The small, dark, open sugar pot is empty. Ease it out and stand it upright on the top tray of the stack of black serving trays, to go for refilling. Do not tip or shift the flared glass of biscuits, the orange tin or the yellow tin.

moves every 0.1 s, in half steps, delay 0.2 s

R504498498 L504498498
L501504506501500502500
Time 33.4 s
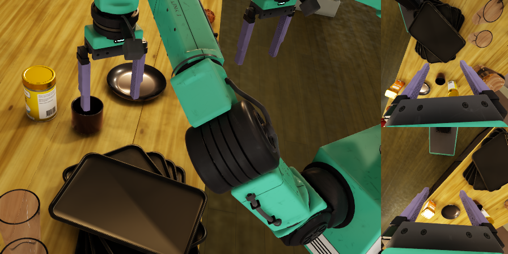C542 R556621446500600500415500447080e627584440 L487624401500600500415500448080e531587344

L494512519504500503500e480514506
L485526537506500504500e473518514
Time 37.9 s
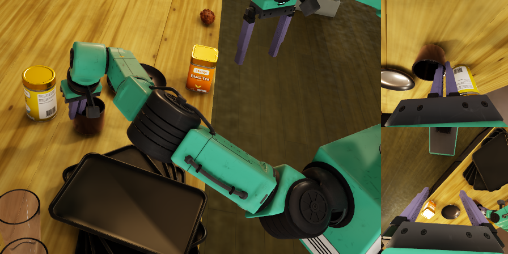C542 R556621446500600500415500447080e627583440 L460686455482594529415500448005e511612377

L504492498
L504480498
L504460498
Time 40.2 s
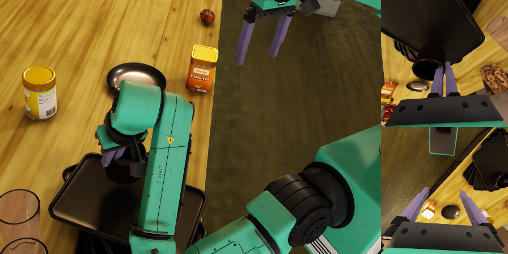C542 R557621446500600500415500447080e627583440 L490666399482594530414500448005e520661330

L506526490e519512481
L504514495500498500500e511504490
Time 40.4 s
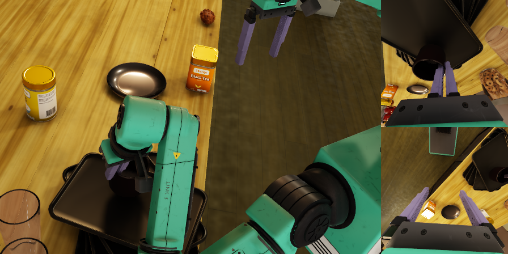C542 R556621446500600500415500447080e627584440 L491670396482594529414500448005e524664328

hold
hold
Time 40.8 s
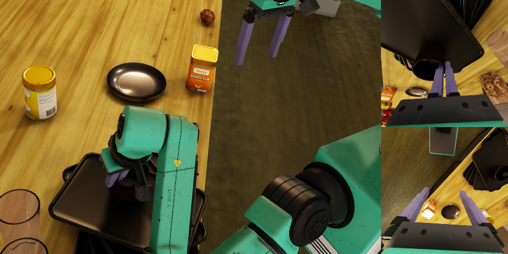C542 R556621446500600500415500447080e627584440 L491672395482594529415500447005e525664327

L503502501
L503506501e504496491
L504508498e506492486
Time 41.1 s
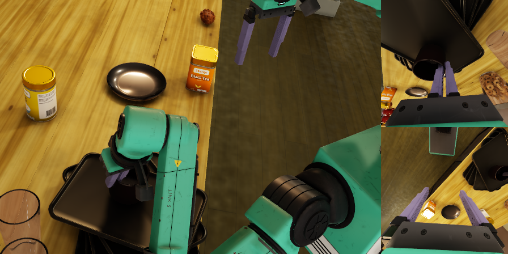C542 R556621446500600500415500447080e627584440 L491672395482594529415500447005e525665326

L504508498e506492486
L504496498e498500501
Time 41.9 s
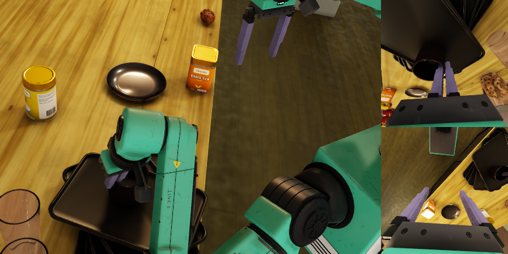C542 R556621447501600500415500447080e627584440 L491673396482594529415500448005e526664325

hold
hold
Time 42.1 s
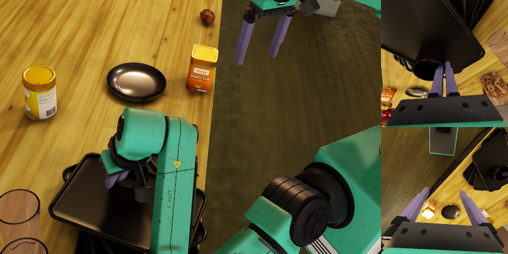C542 R556621446500600500415500447080e627584440 L491673395482594529415500448005e526664325

hold
hold
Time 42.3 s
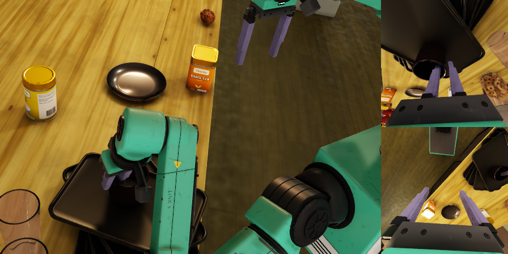C542 R556621446500600500415500447080e627584440 L491673395482594529415500448036e526664325

L504490498
L505478497e492486497
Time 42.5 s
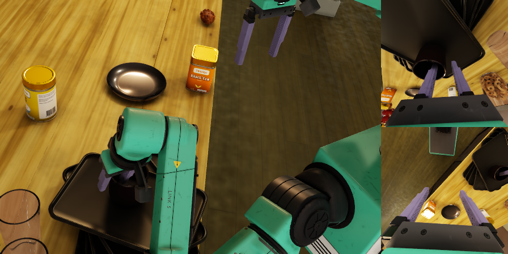C542 R556621446500600500415500447080e627584440 L491673395482594529415500448036e526664325

L506460495e486468494
L507442492e480454492
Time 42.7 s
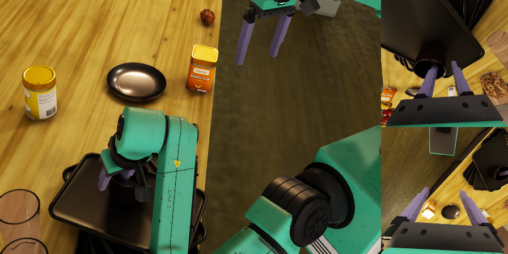C542 R556621446500600500415500447080e627584440 L491671395482594529415500448036e525662325

L507426492e476440492
L507414492500500500540e475430495
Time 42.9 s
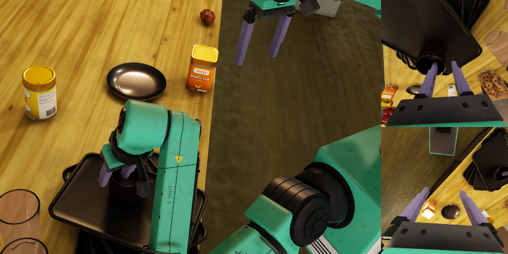C542 R556621446500600500415500447080e627584440 L492666394482594529415500447036e523658324

L507414496500502500540e476434501
L504424498500502500540e478444509
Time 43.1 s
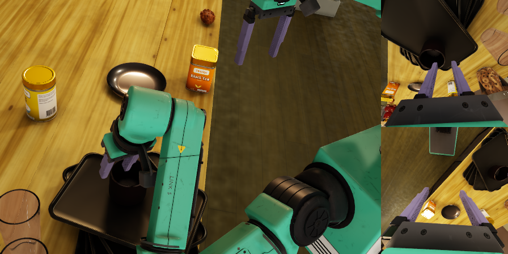C542 R556621446500600500415500447080e627584440 L492657393482594529415500447036e520650324

L502442499500500500527e488454502
L502460499e494464501
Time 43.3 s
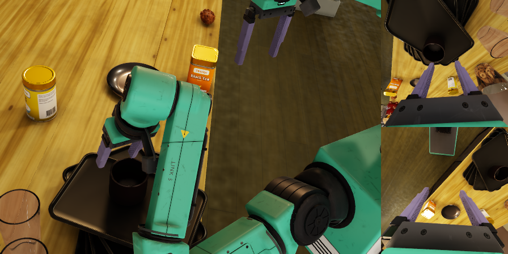C542 R556621446500600500415500448080e627584440 L492649393482594529414500448076e518644325

L504478500e496482502
L504490500e498494501
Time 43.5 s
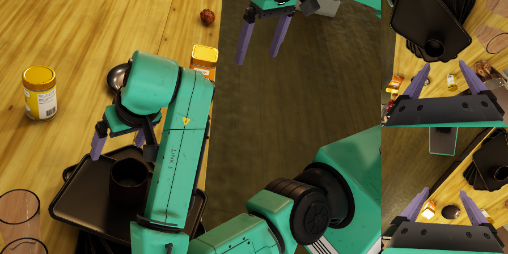C542 R556621447500600500415500447080e627584440 L492644393482594529415500448080e517640325

hold
hold
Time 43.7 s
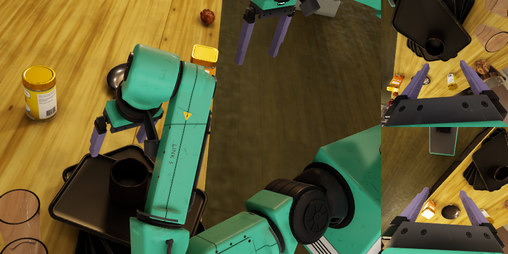C542 R556621446500600500415500447080e627584440 L492643393482594529415500448080e517639325

L502498499
hold
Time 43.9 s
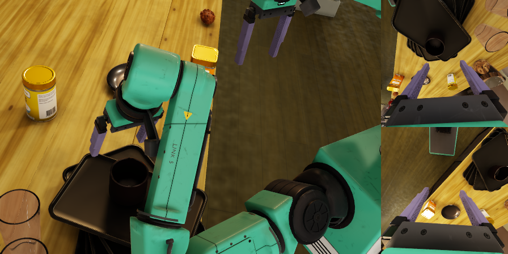C542 R556621446500600500415500447080e627584440 L492643394482594529415500448080e517639325

hold
hold
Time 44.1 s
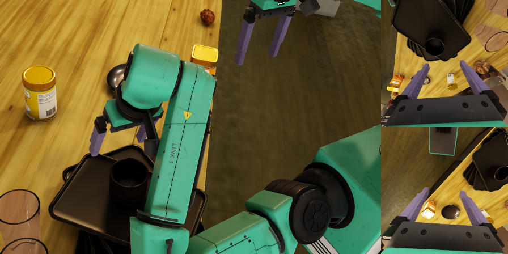C542 R556621446500600500415500447080e627584440 L492643394482594529415500448080e517639325

hold
hold
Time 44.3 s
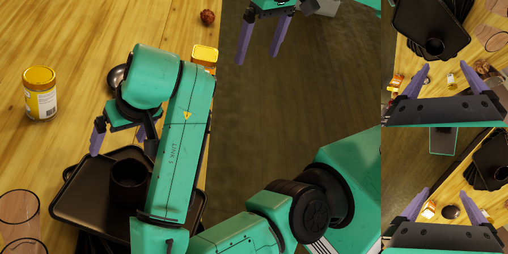C542 R556621446500600500415500447080e627584440 L492643393482594529415500448080e517639325

hold
hold
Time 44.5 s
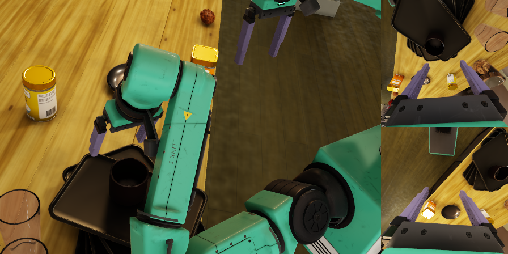C542 R556621446500600500415500447080e627584440 L492643393482594529415500448080e517639325

done
